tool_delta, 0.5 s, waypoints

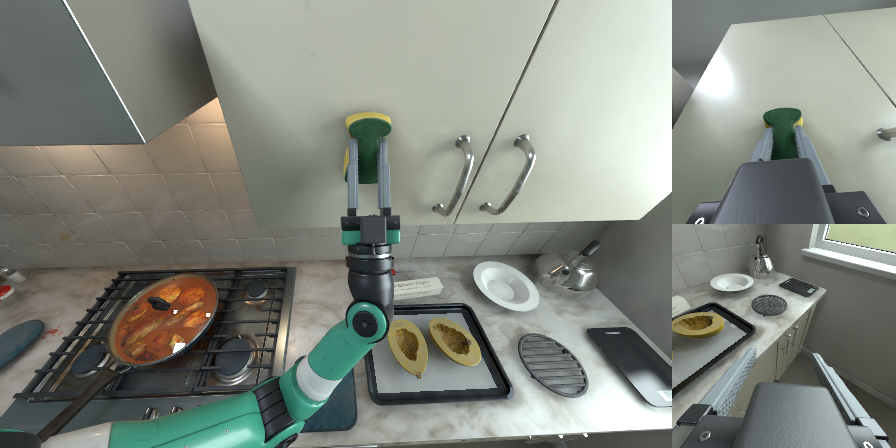R 389 616 -58, 69 54 48, 57 0 -82, 80. L 46 132 315, -2 -77 64, 100 0 3, 30. Base. Head 55 41. Camera 1727, 0 66 75, 100 0 0

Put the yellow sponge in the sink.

R500500500 L491500495500499500497 B500500500
